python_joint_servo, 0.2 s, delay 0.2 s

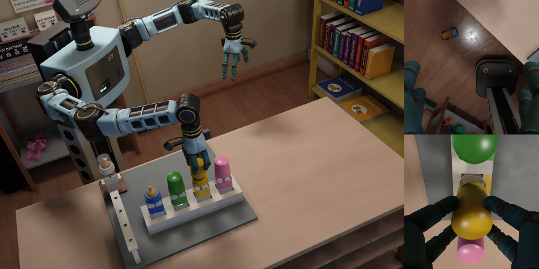R joints 96 24 -84 48 -92 100 64, 618 -225 204, 0 0 -100, -76 65 0, 27, tips 19 -21 130, 19 22 130, -19 22 130, -19 -21 130. L joints 106 45 -90 79 -81 103 -56, 539 268 254, 0 0 -100, 0 -100 0, 112, tips 19 66 131, 19 -66 131, -19 -66 131, -19 66 131. Torso joints 680. Base. Camera 1146 -994 1107, -41 64 -64, 88 45 -11
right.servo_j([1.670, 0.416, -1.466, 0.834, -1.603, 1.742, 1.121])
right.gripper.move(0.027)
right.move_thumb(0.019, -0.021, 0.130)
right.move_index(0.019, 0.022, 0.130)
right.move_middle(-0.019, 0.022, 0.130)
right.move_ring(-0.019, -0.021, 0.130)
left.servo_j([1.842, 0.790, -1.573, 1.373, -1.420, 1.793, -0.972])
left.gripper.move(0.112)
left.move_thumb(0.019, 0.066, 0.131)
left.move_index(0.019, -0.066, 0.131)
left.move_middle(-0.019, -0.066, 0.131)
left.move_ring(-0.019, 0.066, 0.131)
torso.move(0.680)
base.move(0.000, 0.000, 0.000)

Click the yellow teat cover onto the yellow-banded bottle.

right.servo_j([1.612, 0.438, -1.476, 0.872, -1.614, 1.683, 1.136])
right.gripper.move(0.012)
right.move_thumb(0.018, -0.007, 0.126)
right.move_index(0.019, -0.001, 0.121)
right.move_middle(-0.019, -0.002, 0.121)
right.move_ring(-0.019, 0.001, 0.121)
left.servo_j([1.842, 0.788, -1.574, 1.369, -1.420, 1.793, -0.973])
